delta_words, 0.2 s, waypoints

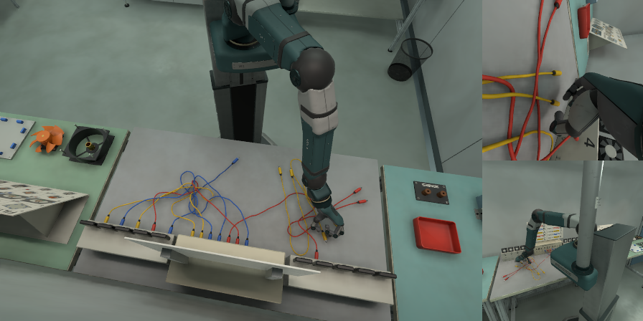R 281 922 156, -26 77 -58, 93 4 -37, 17, tips 17 25 106, 17 70 108, 7 44 74. Base. Camera 943, -1 90 44, 100 1 0

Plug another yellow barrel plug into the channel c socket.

R right 4 down 22 near 4 tipaway 0 open 1t500499501i500500500m500500500 B500500500
